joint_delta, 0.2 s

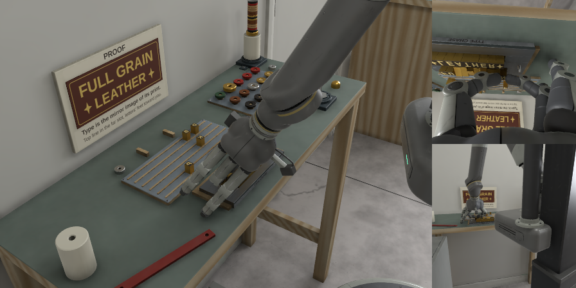R joints -57 23 -33 135 -73 14 23, 525 117 39, 49 -18 -85, 34 94 -1, 7, tips 0 -17 158, 30 97 176, 0 13 159, -30 95 176. Torso joints 802. Base. Camera 333 833 631, 23 -79 -57, -97 -26 -3

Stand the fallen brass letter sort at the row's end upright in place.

R498500499501498500503493t500503498i500500500m500496498r500500500 B500500500
